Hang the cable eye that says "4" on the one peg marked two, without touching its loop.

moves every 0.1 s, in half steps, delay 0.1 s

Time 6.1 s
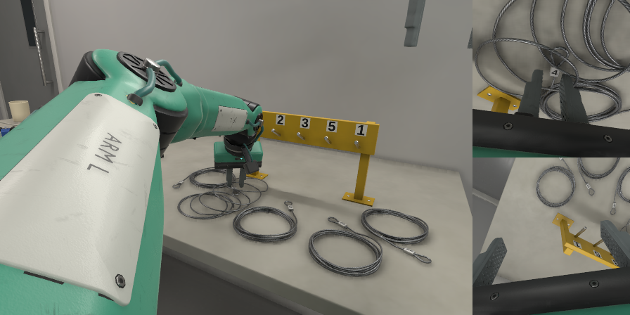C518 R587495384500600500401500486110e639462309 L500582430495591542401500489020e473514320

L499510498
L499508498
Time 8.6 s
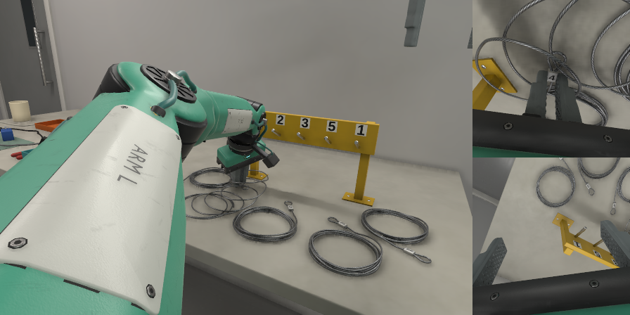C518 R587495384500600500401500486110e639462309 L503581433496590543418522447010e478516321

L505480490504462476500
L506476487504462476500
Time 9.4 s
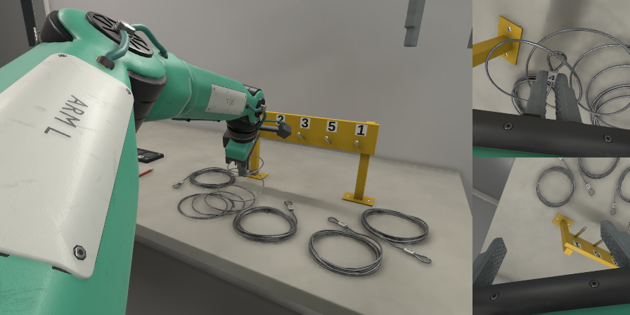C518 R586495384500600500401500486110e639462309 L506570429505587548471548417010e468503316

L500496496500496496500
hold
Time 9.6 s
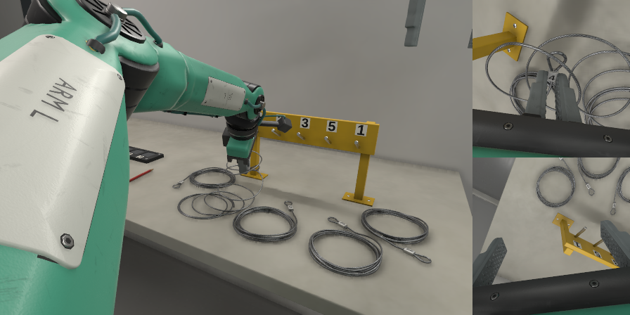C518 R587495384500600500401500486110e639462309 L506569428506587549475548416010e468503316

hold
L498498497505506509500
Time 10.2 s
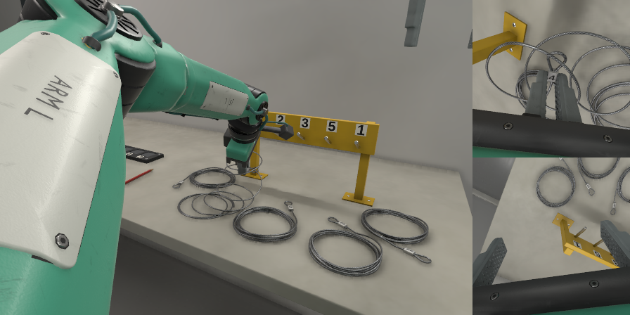C518 R587495384500600500401500486110e639462309 L505570429500583556460551424010e467502315

L490500506522530524500e477510497
L491496505520536521500
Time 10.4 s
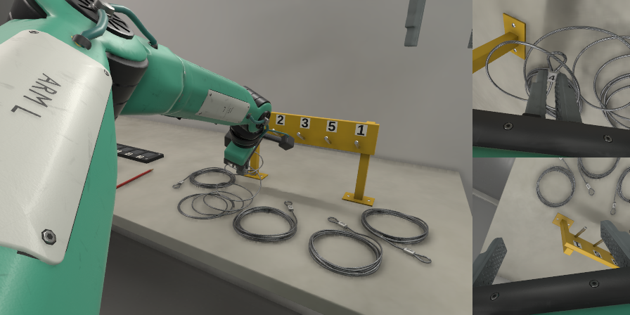C518 R587496384500600500401500486110e639462309 L504571430498578562446552433010e464502315

L490490506518540517500
L491484508512542509500
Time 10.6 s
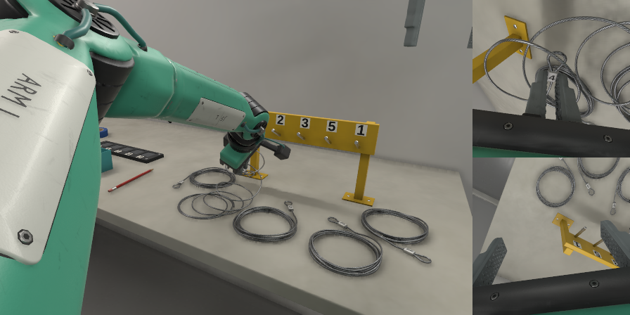C518 R587495384500600500401500486110e639462309 L504570430501574568434551445010e460502314

L489474509504540502500
L488462507488528491500
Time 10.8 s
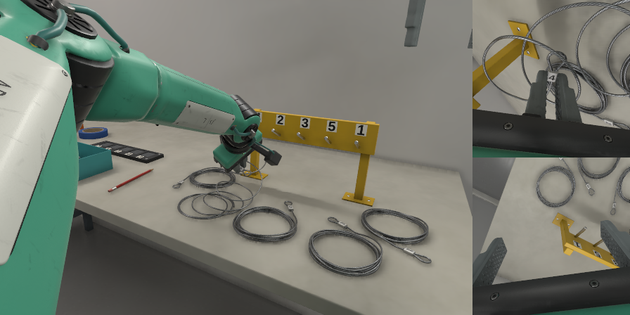C518 R587495384500600500401500486110e639462309 L503569432510572569425551458010e455505313

L495458503472514484500
L499464498469506484500
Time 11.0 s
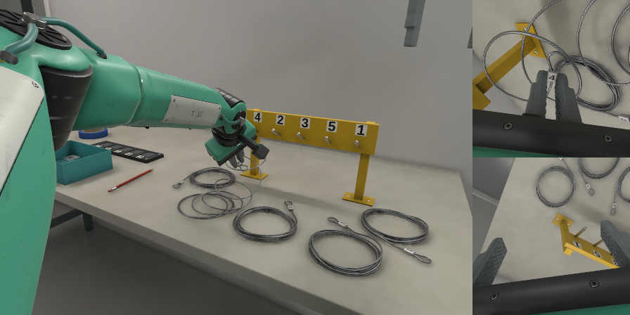C518 R586495384501600500401501486110e639462309 L501564433519576563423551461010e455509314

L504476495476500487500
L502486496486498492500
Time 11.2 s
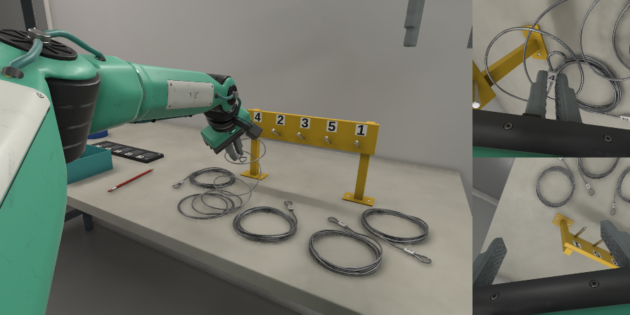C518 R587495384500600500401500486110e639462309 L501561433524581554426551456010e458511315

hold
hold
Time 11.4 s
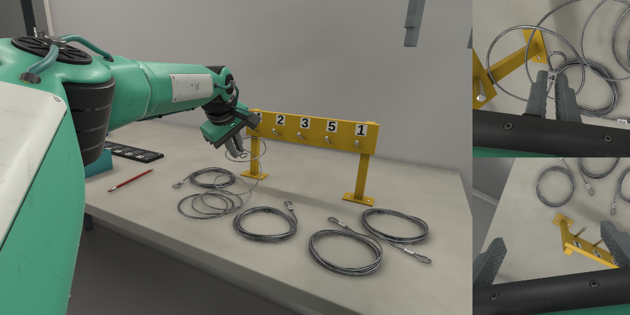C518 R587495384500600500401500486110e639462309 L501560433525582551427551454010e459511316

hold
hold
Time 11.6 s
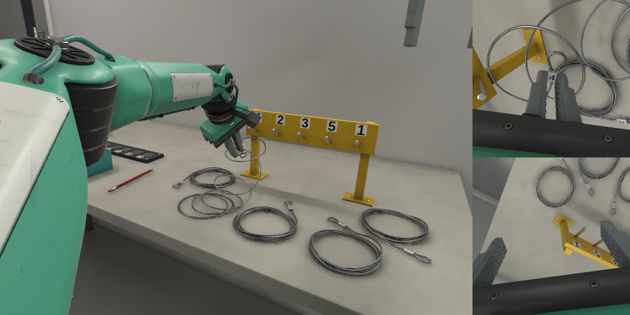C518 R586495384500600500401500486110e639462309 L501560433525583550427551454010e459511316

hold
L501498497
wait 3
L503496493499492494500
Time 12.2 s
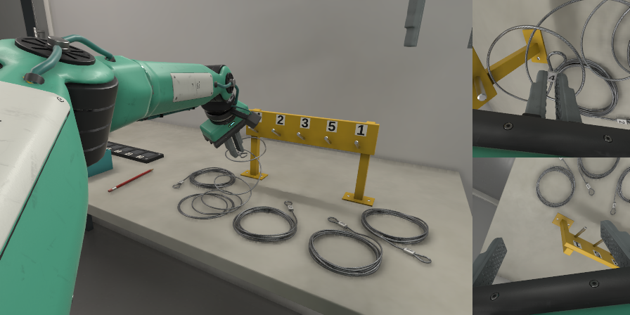C518 R587495384500600500401500486110e639462309 L501560433525583550427551454010e459511316

L506494487495482487500
L509492483493472481500
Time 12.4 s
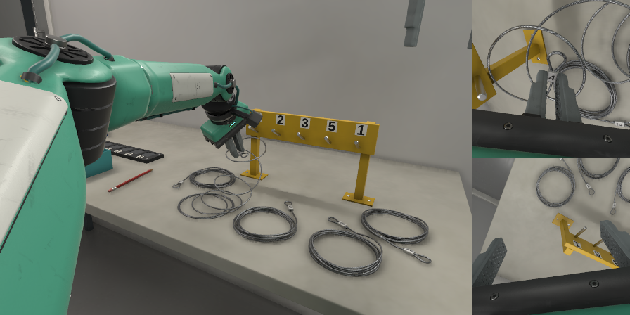C518 R587495384500600500401500486110e639462309 L502560432526582551433553448010e458510315

L509492483491466477500
L510492485490464476500
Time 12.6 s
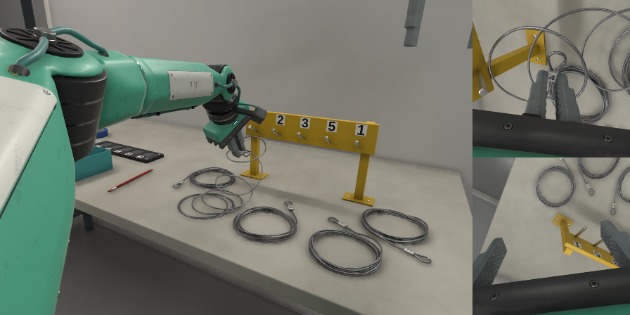C518 R586495384500600500401500486110e639462309 L503559430526582551445556438010e457509314

L511492487489464474500
L511492487489464474500
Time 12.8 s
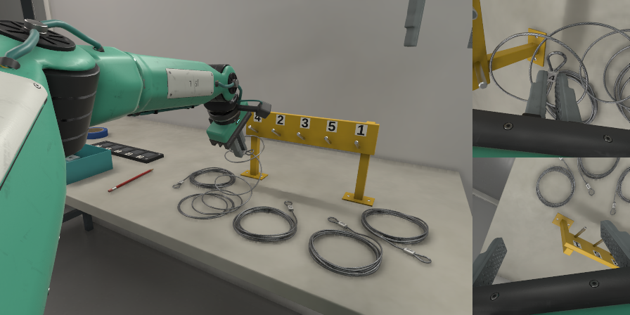C518 R587495384500600500401500486110e639462309 L504559429527581552460558429010e456507313

L510492485490464476500
L509492488490464476500e503488498
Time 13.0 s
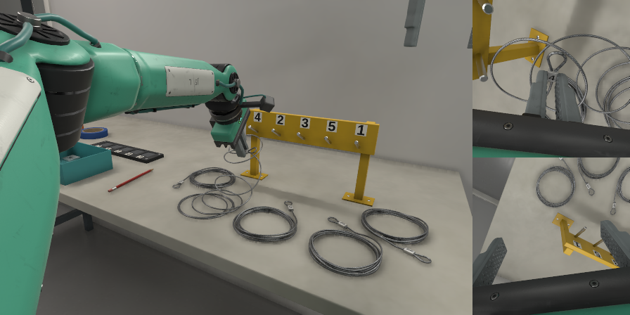C518 R587495384500600500401500486110e639462309 L505558428527581552472559424010e455507313

L509492488487466475500e506488499
L512492488487466475500
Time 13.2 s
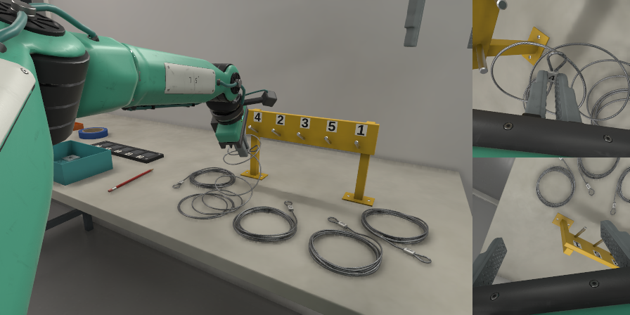C518 R586495384500600500401500486110e639462309 L507558427528580552492556418010e455504312

L510492489489464474500
L510492489489464474500
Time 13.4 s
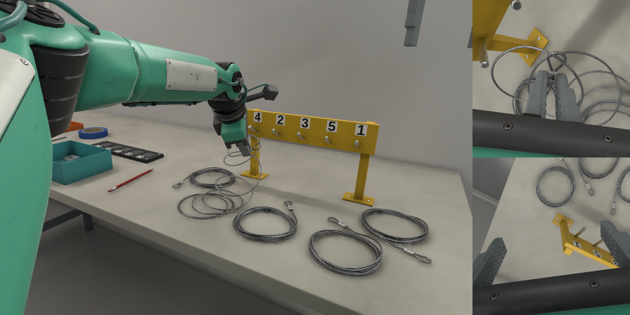C518 R586495384500600500401500486110e639462309 L508557426529580553509553416010e455502312

L510492489489464474500
L511492491487464475500
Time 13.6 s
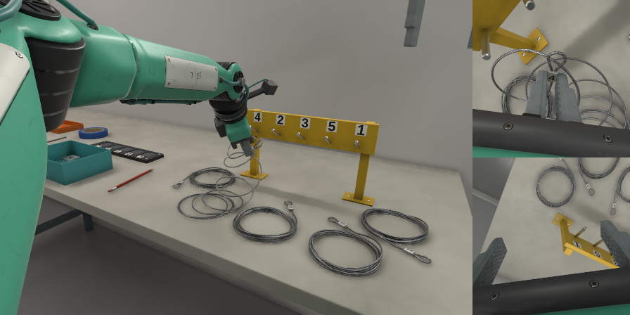C518 R586495384500600500401500486110e639462309 L509556425529579554526547416010e454501311

L511492491487464475500
L513490490489466474500
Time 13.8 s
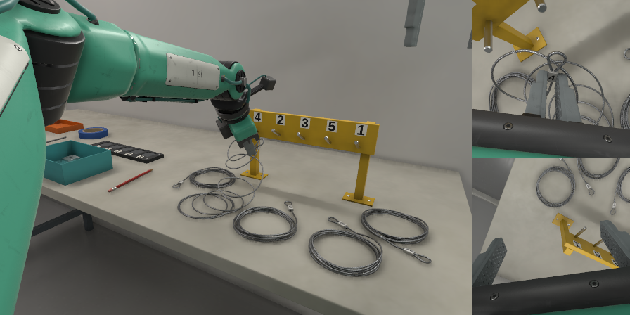C518 R586495384500600500401500486110e639462309 L510556424529579554541540418010e455499311

L513490490488466472500
L511490491486466473500
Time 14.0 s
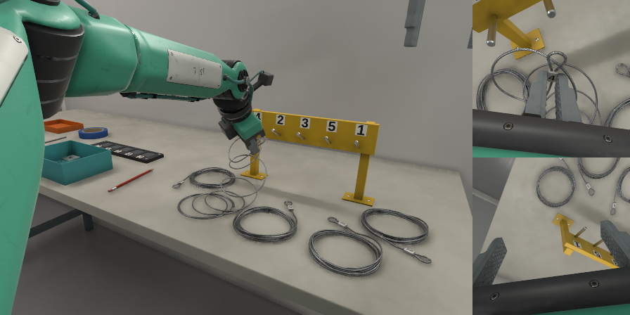C518 R587495384500600500401500486110e639462309 L512555424531578554555532423010e455498310

L515490493486464473500
L516488495487464475500
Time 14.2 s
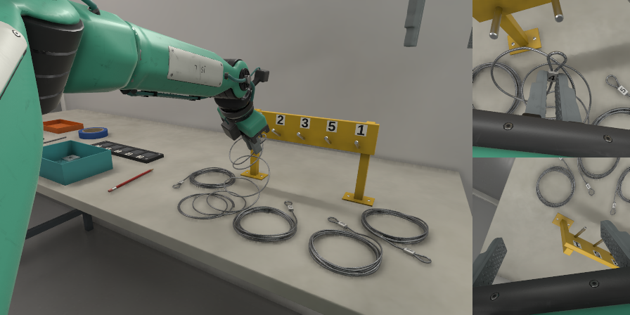C518 R586495384500600500401500486110e639462309 L513554423531578554568521430010e456497310

L516486495489466474500
L513488495489472478500
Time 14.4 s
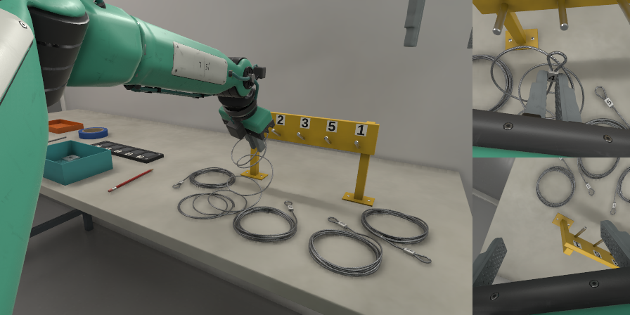C518 R587495384500600500401500486110e639462309 L515553423532577555578511439010e457495310

L514488496491478482500e518492503
L516486500495484487500
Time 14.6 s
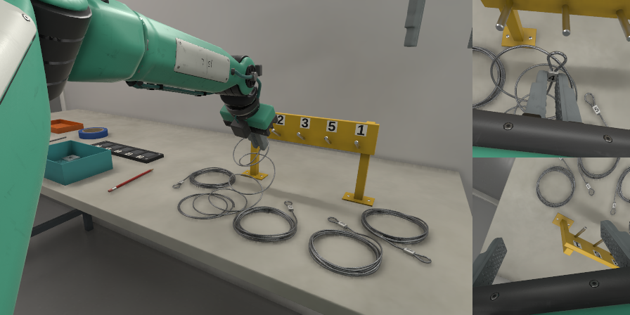C518 R586495384500600500401500486110e639462309 L516552423532577555583505444010e457494310

L514484501
L507490500499498498500
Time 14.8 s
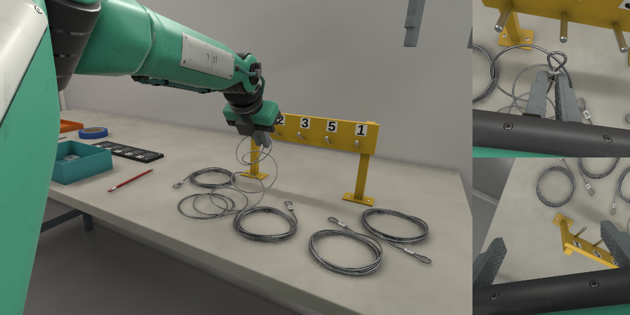C518 R587495384500600500401500486110e639462309 L518551423532577555586501448010e460492310

hold
hold
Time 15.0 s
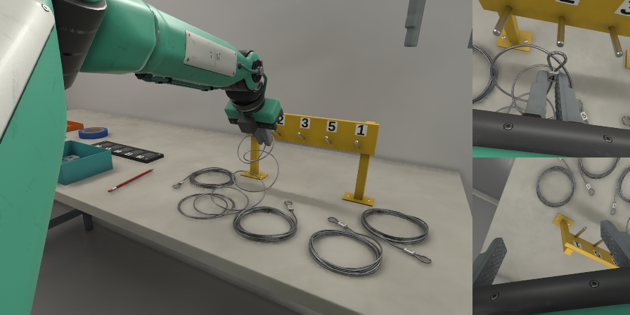C518 R587495384500600500401500486110e639462309 L518550424532577555586500449010e460492310

hold
L501498497
L504500500
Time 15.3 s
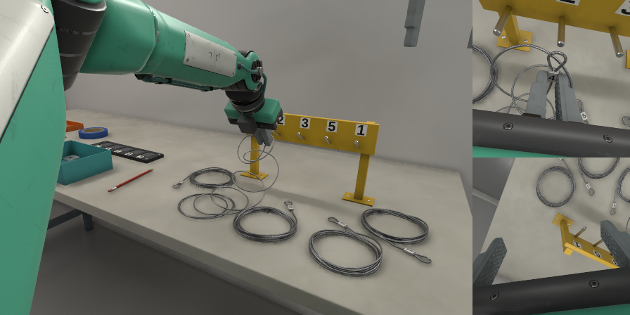C518 R587495384500600500401500486110e639462309 L518550424533577555586500449010e460493310

L507502503
L508502505
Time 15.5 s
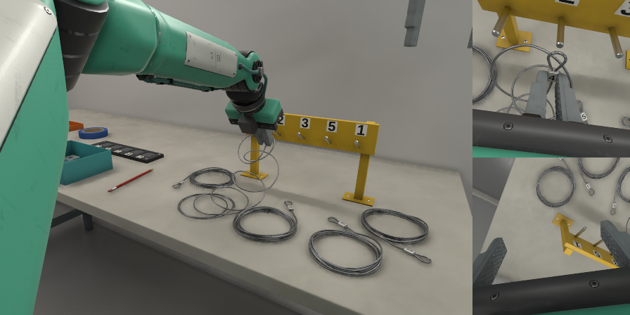C518 R587495384500600500401500486110e639462309 L519551424532577555586500449010e461493311

L508502505
L505500504
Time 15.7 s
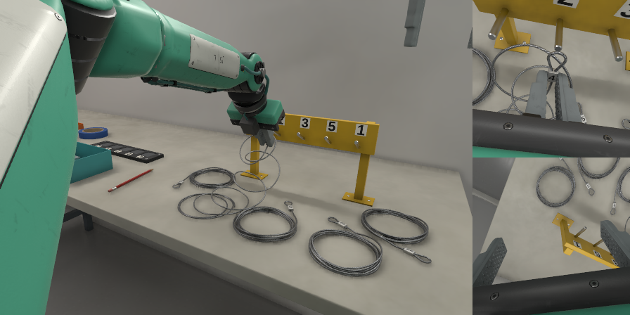C518 R587495384500600500401500486110e639462309 L520551425533577555586500449010e462494311

L506500506
L506500506
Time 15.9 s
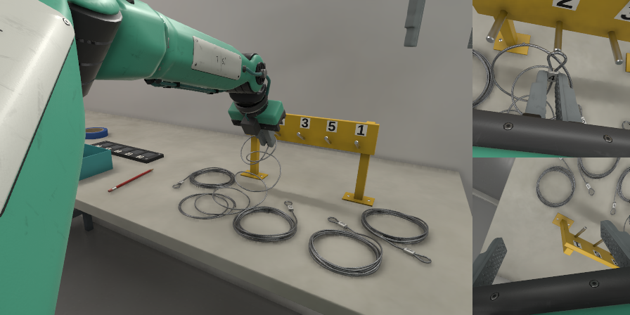C518 R587495384500600500401500486110e639462309 L520551426533577555586500449010e463495312

L506500506
L506502506
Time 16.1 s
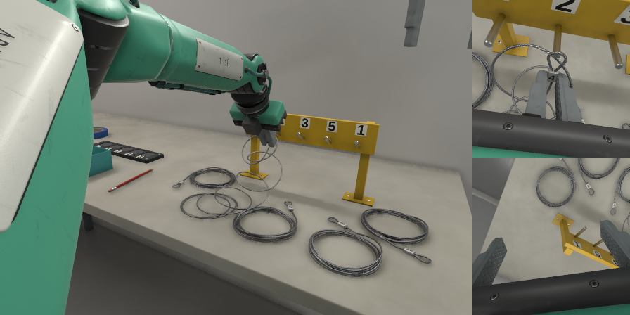C518 R587495384500600500401500486110e639462309 L521552427533577555586500449010e464495312

L504502507
L504502507
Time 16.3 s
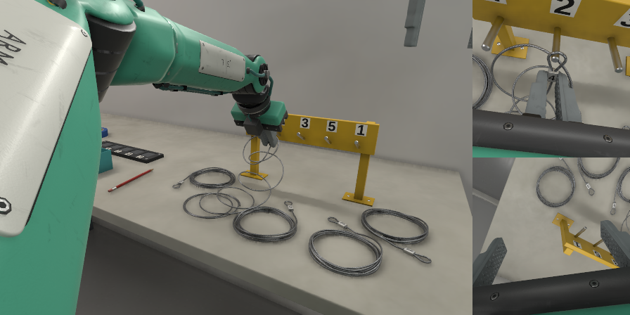C518 R587495384500600500401500486110e639462309 L522552428533577555586500449010e465496313

L506502506
L506502506
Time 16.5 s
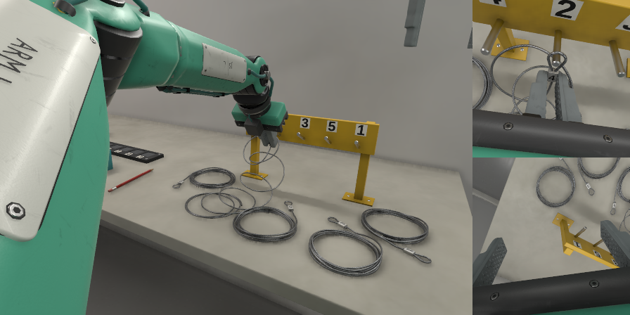C518 R587495384500600500401500486110e639462309 L522553429532577555586500449010e466498314

L504502507
L504502507
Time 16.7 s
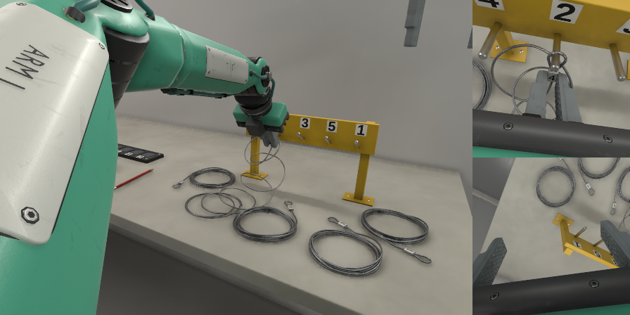C518 R587495384500600500401500486110e639462309 L523553430532577555586501449010e468499315

L504502507
L505502504
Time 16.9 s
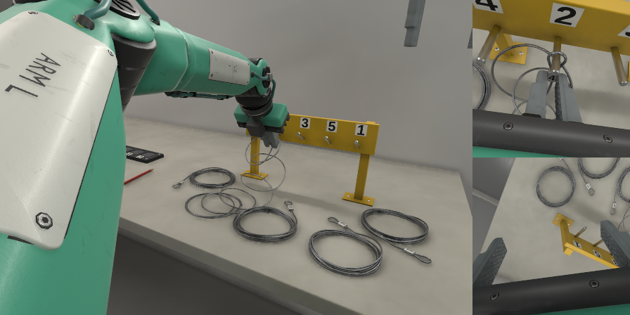C518 R587495384500600500401500486110e639462309 L523554431532577555586500449010e469500315

L505502504
L505502504
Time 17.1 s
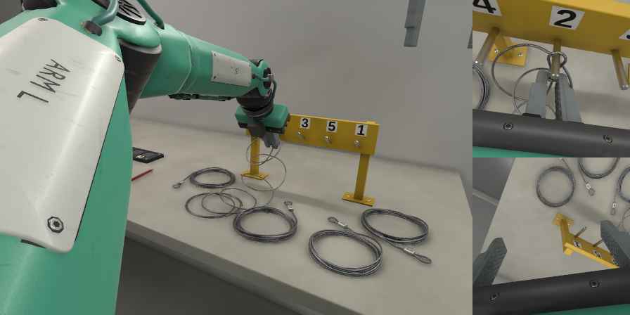C518 R587495384500600500401500486110e639462309 L524554431532577555586500449010e469500315

L505504504
L503506505
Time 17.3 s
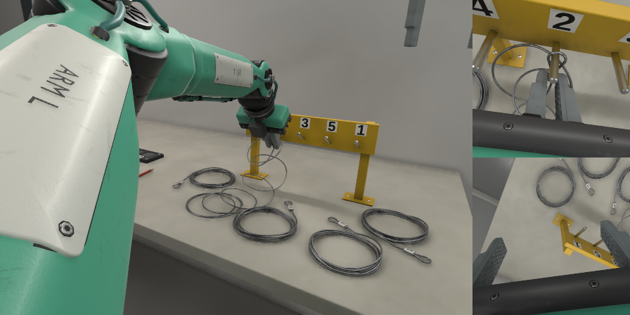C518 R587495384500600500401500486110e639462309 L525555433532577555586501449010e471502316

hold
hold
